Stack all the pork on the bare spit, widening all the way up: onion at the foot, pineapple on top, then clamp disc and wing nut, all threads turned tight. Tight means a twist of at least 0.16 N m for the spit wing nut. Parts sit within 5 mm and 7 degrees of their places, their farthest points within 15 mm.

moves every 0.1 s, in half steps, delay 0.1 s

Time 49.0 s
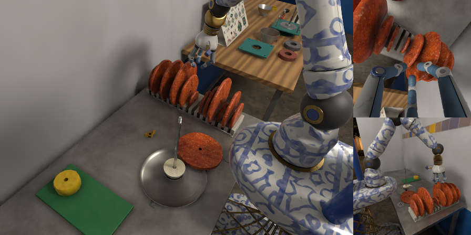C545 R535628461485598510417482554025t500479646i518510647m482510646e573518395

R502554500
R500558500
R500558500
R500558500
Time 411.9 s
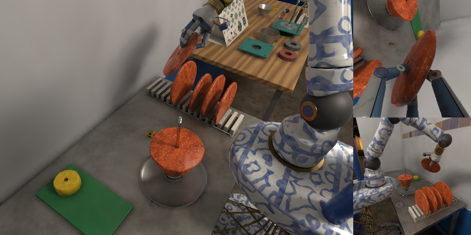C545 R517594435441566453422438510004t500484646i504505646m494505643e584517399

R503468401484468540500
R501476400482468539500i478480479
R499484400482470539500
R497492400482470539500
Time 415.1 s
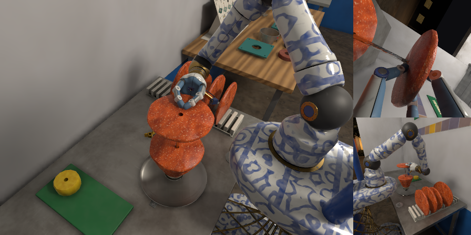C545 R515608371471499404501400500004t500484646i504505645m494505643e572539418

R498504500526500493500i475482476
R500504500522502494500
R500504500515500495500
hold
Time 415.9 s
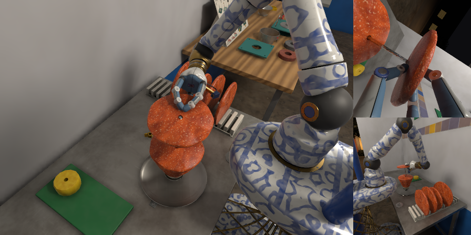C545 R515609371472520406496402480005t500484646i504506645m494506643e573529410

Rt500499500i499500500m501500500
Ri501500500m499500500
Rt500499500i501501500m499501500
Rt500499499i501501499m499501499
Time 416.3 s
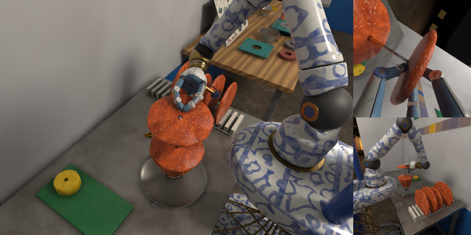C545 R515609371472520406496402480008t500482647i505507646m493507644e573529410

Rt500498499i502501499m498501499
Rt500491500i512505500m491504501
Rt500486500i520508500m485507502
Rt500483501i523510501m480509503
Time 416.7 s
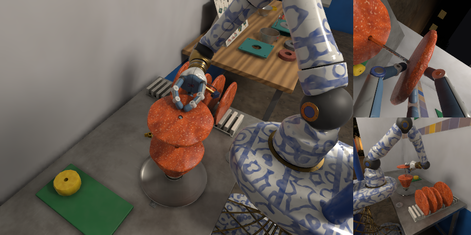C545 R515609371472521406496402480020t500476646i511510646m488509644e573529410

Rt500482500i521510500m480510502
Rt500482500i518510500m481510501
Rt500482500i517509500m482510501
Rt500482500i517509500m482510500
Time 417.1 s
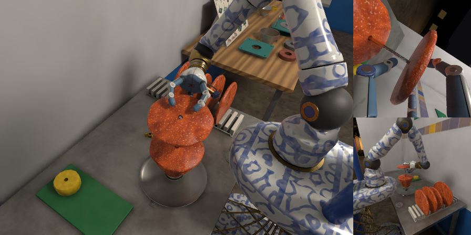C545 R515609371472521406496402480069t500454647i536521646m465521646e573529410

Rt500482500i517509500m482510500
Rt500482500i517510500m483510500
Rt500484500i515509500m485509500
Rt500491500
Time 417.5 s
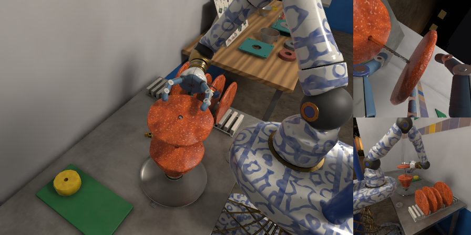C545 R515609371472521406496402480116t500431647i556532647m444533647e573529410

Rt500497500
Rt500501500
hold
hold
hold
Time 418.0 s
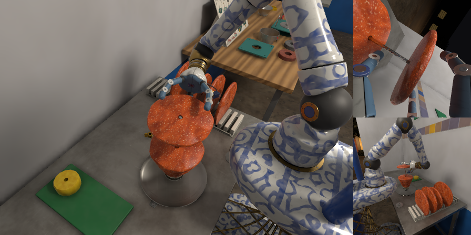C545 R515609371472520406496402480130t500427647i563537647m437537647e573529410

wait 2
R500502500502500498500
R500502500507500497500
R500500500509500498500
R502498500511500496500
R502498502513500496500
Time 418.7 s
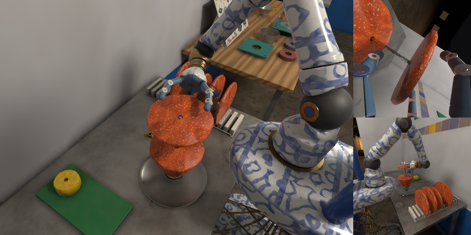C545 R515610371472524407494403476130t500427647i563537647m437537647e573528408

R500498502515500497500
R500498502515500495500
R500500502517500495500
R502500502517500495500
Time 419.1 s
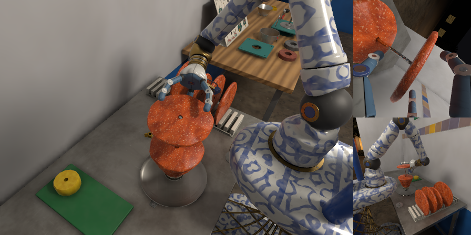C545 R515610372473534410491406467130t500427647i563537647m437537647e574523404

R502500502517500495500
R500500500518500493500
R500500500520500494500
R500498500520500494500
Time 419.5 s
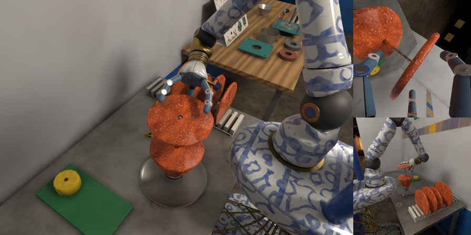C545 R515610372475547415487412455130t500427647i563537647m437537647e575519398

R500498500522500494500
R500498500522500494500
R500498500522500494500
R498498500522500494500
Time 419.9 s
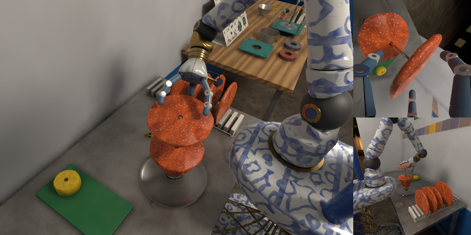C545 R515610373477560423484420442130t500427647i563537647m437537647e576514390

R498498500522500494500
R498496500520500494500
R500496500522500494500
R500496498522500494500
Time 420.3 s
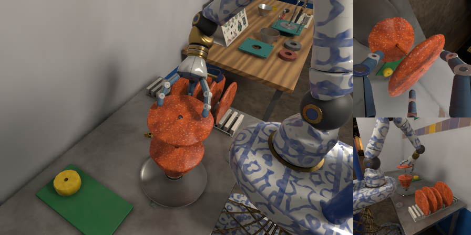C545 R515610373480572433480430431130t500427647i563537647m437537647e578510383

R500496498522500494500
R498496498520500494500
R498496498520500494500
R498496498520500494500
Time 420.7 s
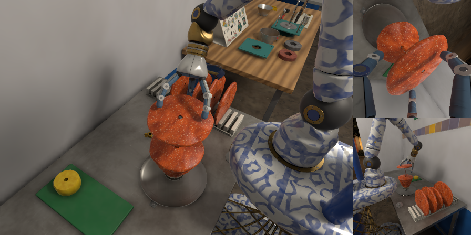C545 R515610373483582445477442422130t500427647i563537647m437537647e580507376

R498496498520500494500
R498496498518500493500
R498494498517500495500
R499494496517500495500
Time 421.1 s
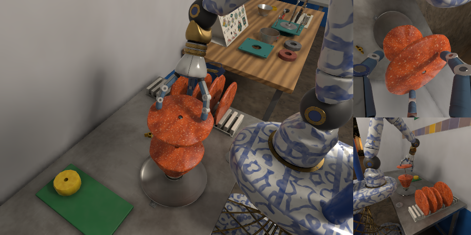C545 R515609373488589456475455414130t500427647i563537647m437537647e581506371

R499494494517500495500
R497496495515500497500
R497496495513500496500
R497496495511502496500
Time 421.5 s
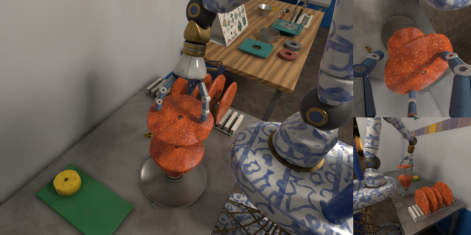C545 R515608372490594467474466410130t500427647i563537647m437537647e583505366

R497494495511500496500
R499498496509500498500
R500504498
R500510500
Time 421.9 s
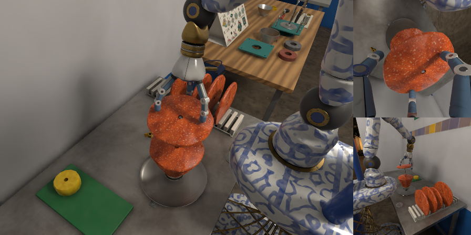C545 R514608372493596475472474408130t500427647i563537647m437537647e583504364

R501514504
R501518504
R502522502m499499500
R502522502
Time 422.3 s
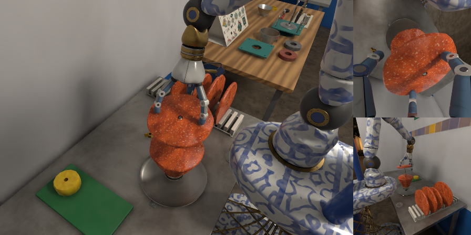C545 R514610372493596475472474408131t500427647i563538646m437538647e582504365

R502518500i500497501m499497500
R502512502
R500508502i501496501m499496500
Ri501495500
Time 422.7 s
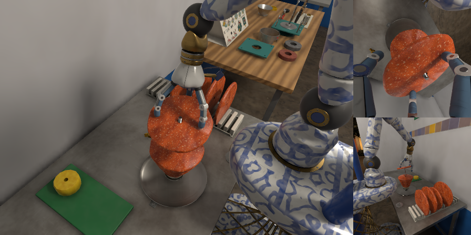C545 R514613372493596474472473408132t500426647i563539647m437539646e581505366

Rm499496500
Ri500495500m500496500
hold
R502506500
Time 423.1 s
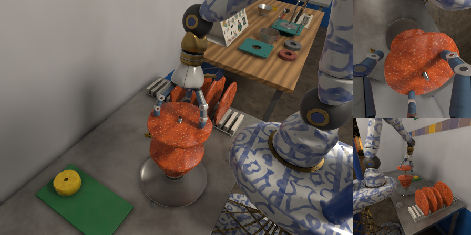C545 R514614372493596475472474408131t500426647i564536646m435536646e580505367

R502516500m501498501
R500534500i499498501
R500556498i499499501m502498501
R500572498m502498501
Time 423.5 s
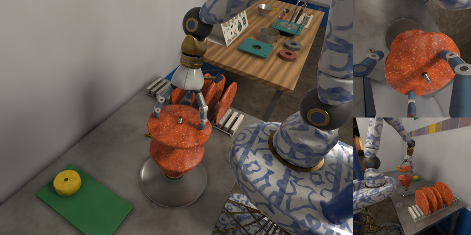C545 R514617372493596475472473408131t500426647i564535646m435536646e579506368

R500580498i498499501
R500578498m503498501
R500568498
R500556498
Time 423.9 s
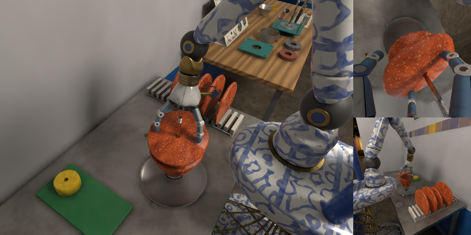C545 R514631372493596474472473408132t500426647i564537646m435537646e571510375

R502542498i497497501
R502530498m504498502
R500520498
R500514498i497498501
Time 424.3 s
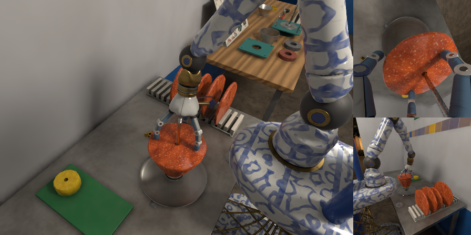C545 R514640372493596474472473408132t500426647i564536647m435536646e566513380

Ri496499501
R500510498m505498501
hold
hold
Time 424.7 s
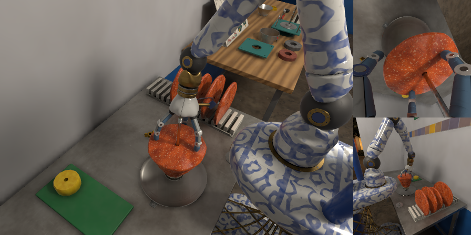C545 R514640372492596474473473408132t500426647i565537646m435537646e565514380

R500502498i495498501m506497502
R502494502
R505478515
R510462531t500502500i496498501m504497501
R516452552500502498500t500508500i494497500m505497499
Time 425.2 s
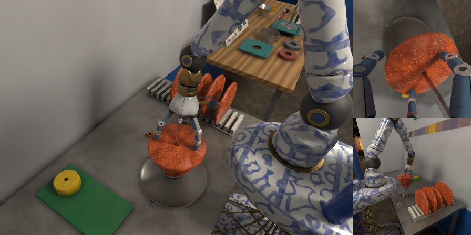C545 R515638373493596475472474408126t500426647i561535647m440535648e567513379

R521448571500506498500t500511500i491495500m507496499
R523450582502516498500t500510500i492495500m507496499
R525456582503526496500t500508499i491495499m508495499
R523462578502536492500t500506500i491495500m509494500
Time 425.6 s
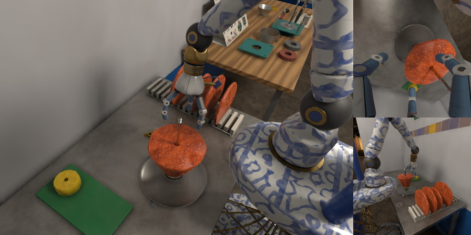C545 R519628387492597476467474409108t500437647i553531647m447531647e575509378

R524466576502544492500t500506500i491494500m510494500
R524468576504548493500t500507500i490494500m510494500
R526466576504550491500t500508500i490494500m510494500
R525468580504550491500t500508500i490494500m510494500
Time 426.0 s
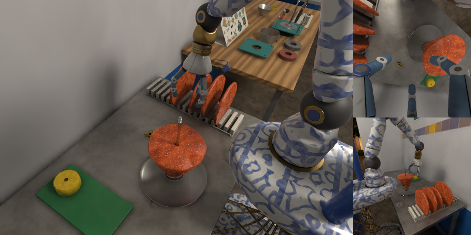C545 R524620403490597480441478423086t500445647i542524647m457524647e580508377

R525470582504550491500t500508500i489494500m511494500
R523474578504550491500t500510500i489494500m511494500
R522480574504552493500t500512500i489494500m511494500
R523486572504550493500t500512500i489494500m511494500
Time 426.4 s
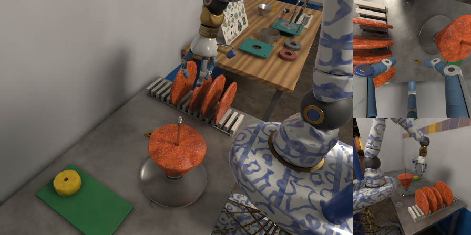C545 R529614419490598486416484449061t500455647i530518647m469518647e581508378

R523488572504550491500t500512500i495497500m509495500
R521492571504550491500t500512500i495497500m505497500
R521500567504552491500t500512500i496498500m503498500
R522508565504550493500t500503499i493496498m506496498
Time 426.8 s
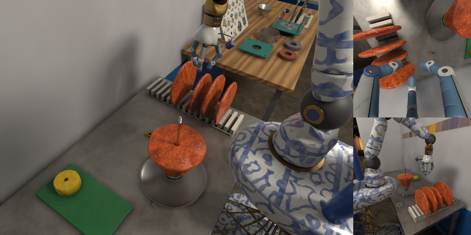C545 R534611435491599491402490483036t500470647i521513647m480512647e580509382

R520516563505550493500t500512494i481489490m518489490
R519526559505550493500t500503500i500499500m501500500
R518534554504550491500t500508498i493496497m507497497
R515540546504548491500t500495503i509505504m491506504
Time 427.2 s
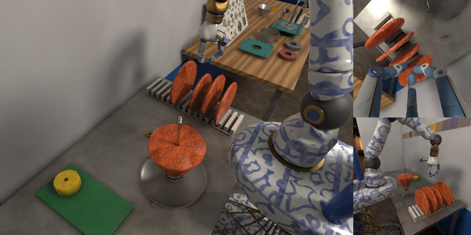C545 R539614448494600496402495520010t500481643i509505642m491505642e576513388

R511544537504544493500t500498502m493504503
R509542526503536494500i507504503
R507536518503524496500
R504524509502514498500
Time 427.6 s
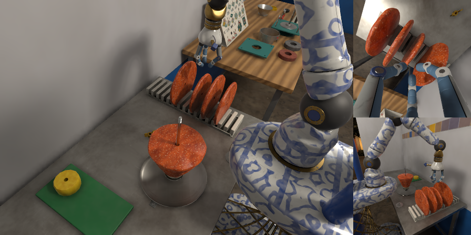C545 R541623456499600498413500549024t500479647i517510646m483510646e571518394

R502512502
R500504500
hold
hold
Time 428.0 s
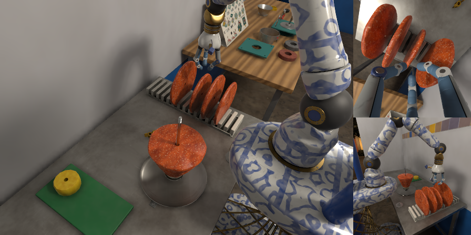C545 R542627457500600499416500555026t500479647i518510647m482511647e569520396

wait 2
R500506500
R500514500
R498526498
R498538498502502500500
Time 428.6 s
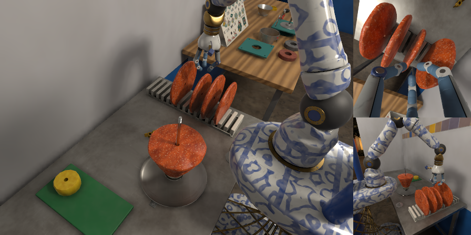C545 R542629457500600500416500554026t500479647i518510647m482511647e569520396

R500548500
R500556500500500500500
R500558500
R500558500e480526518
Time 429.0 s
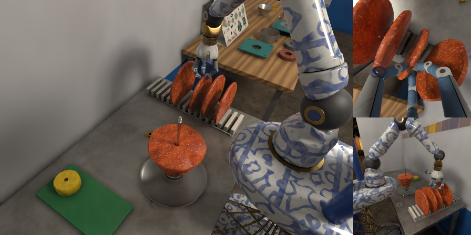C545 R542639457500600500416500555026t500479647i518510647m482511647e567524400

R500554498
R500550500
R500538500
R500528500
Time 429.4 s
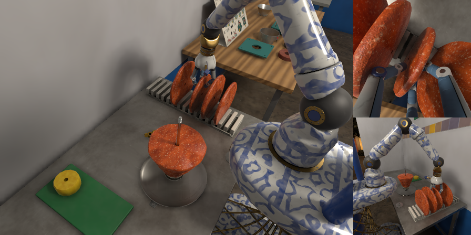C545 R542650457500600500416500555026t500479647i518510647m482511647e563529404

R500514500
R500506500
hold
hold
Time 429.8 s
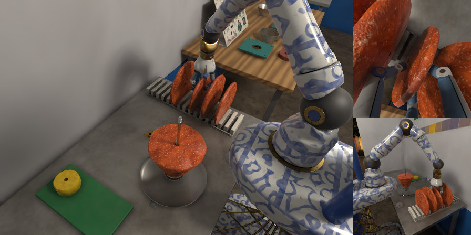C545 R542653457500600500416500555026t500479647i518510647m482511647e562531406

Rt500503500i498499500m503498500
Rt500506500i496498500m505497500
hold
Rt500506500i495497500m505497500
Rt500501500i498498500m505497500
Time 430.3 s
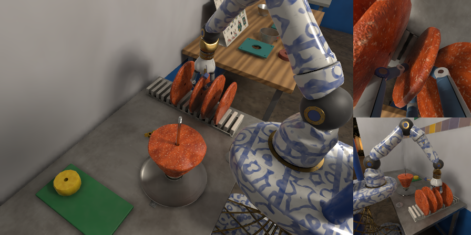C545 R542653457500600500416500555018t500483647i515509647m485509647e562531406

Rt500500499i500500499m506496499
Ri501500499m506496499
Rm506495499
Rt500508497i493496497m507495496
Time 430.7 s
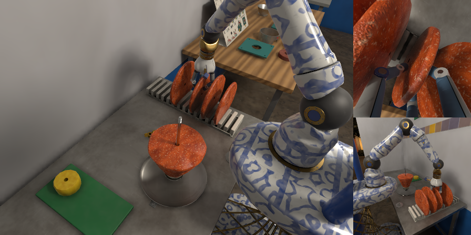C545 R542653457500600500416500555016t500482647i514509646m490507648e562531406

Rt500518492i481489490m517489488
Rt500526486i473484481m525484478
Rt500526485i477484482m524482478
Rt500526484m522482479
